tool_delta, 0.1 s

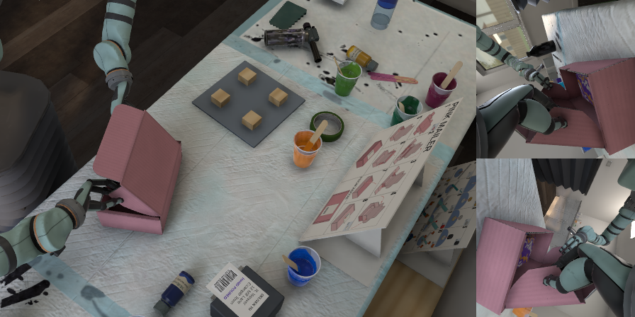R -223 954 548, 82 50 28, -29 -6 95, 0, tips 15 31 105, 18 42 105, 3 41 103. L -194 954 744, 75 47 -46, 47 11 88, 0, tips 13 -30 105, 18 -42 105, 3 -41 103. Base. Camera 1089, 4 82 57, 100 -5 0

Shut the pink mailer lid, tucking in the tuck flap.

R517504502494495489500t503536480i497478487m500499499 L517497500504491506500t504462478i497522488m501503499 B500500500
